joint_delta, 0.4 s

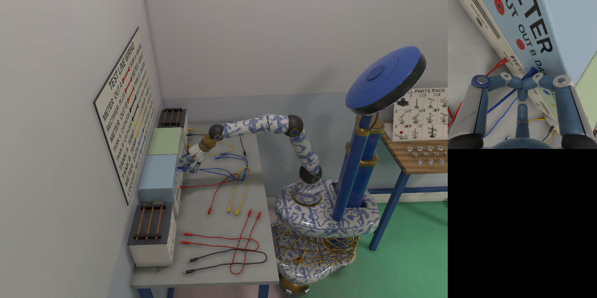R joints -18 17 -15 82 3 43 63, 673 54 136, 63 1 -77, 40 -86 31, 1, tips 0 -9 132, 6 4 130, -8 5 132. Torso joints 289. Base. Camera 473 1165 1134, 1 -78 -63, -100 1 -3

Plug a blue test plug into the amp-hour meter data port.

R484413493567473519510523t500488501i510506503m490505500 B500500500
